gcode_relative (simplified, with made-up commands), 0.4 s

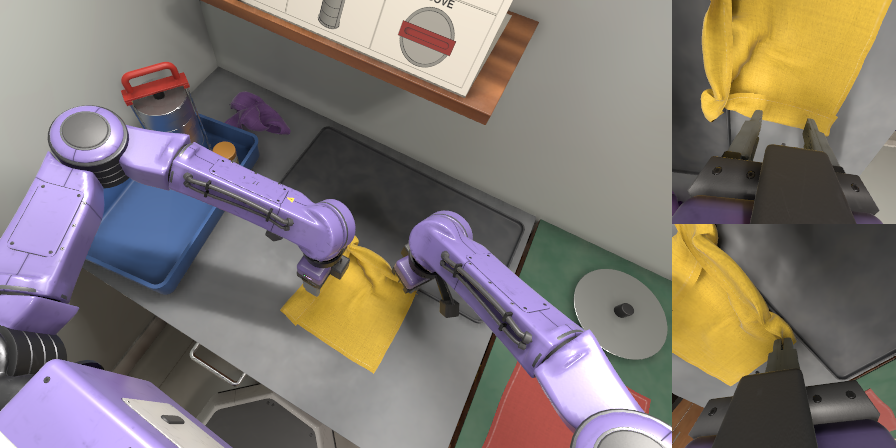R 524 -96 54, 0 0 -100, 87 -49 0, 2. L 438 60 60, 0 0 -100, -100 -3 0, 60. Base. Camera 219 -79 798, 40 22 -89, 55 -84 4

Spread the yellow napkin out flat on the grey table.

T1 G91 G1 X0.0 Y0.0 Z0.0 A0.0 B0.0 C0.0 S0.0
T2 G91 G1 X-10.3 Y-5.5 Z-24.5 A0.1 B0.0 C0.4 S59.6
